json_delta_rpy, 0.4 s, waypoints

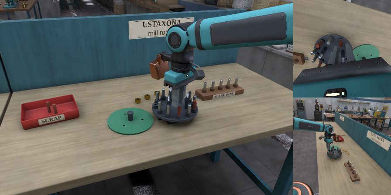R 553 -61 905, 0 0 -100, 14 99 0, 22. Base. Camera 225 545 1294, 53 -70 -48, -79 -61 0

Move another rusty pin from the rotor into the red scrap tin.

{"arm": {"position": {"x": -5.8, "y": -4.1, "z": -23.3}, "rotation": {"roll": 0.0, "pitch": 0.1, "yaw": 0.5}}, "base": {"forward": -0.1, "left": 0.0, "turn_left": 0.0}}
